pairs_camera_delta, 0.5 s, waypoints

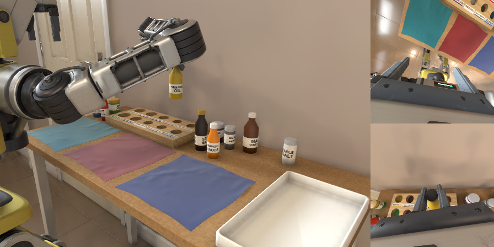R -28 -211 1103, 39 39 83, 86 17 -48, 24. L -446 -273 940, 1 94 33, 87 16 -47, 110. Base. Camera 426, 0 -94 -33

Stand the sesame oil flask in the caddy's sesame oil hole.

R: position x=-122 y=-15 z=+144 rotation rx=+0.0 ry=-15.6 rz=-5.8 grip=-24 | L: position x=+0 y=+0 z=+0 | base forward=+0 left=+0 turn_left=+0.0
